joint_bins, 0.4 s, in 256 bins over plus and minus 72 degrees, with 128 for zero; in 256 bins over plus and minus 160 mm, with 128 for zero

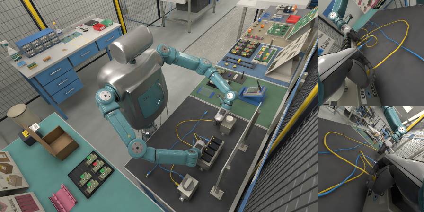R joints 63 19 -83 58 118 -51 -77, 488 -20 36, -4 21 -98, -2 98 21, 0, tips 19 39 106, 19 54 109, 7 45 66. L joints 59 39 -72 63 107 -65 -80, 489 225 36, -3 0 -100, -1 100 0, 0, tips 19 -40 106, 19 -54 108, 6 -45 62. Torso joints 410. Base. Camera 712 -499 1056, -49 46 -74, 77 62 -13

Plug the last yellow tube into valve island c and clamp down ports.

128 128 128 129 128 129 129 0 127 130 126 128 126 127 128 128 127 128 129 128 129 128 128 129 0 128 128 128 128 129 128 128 128 128 128 128 128 128
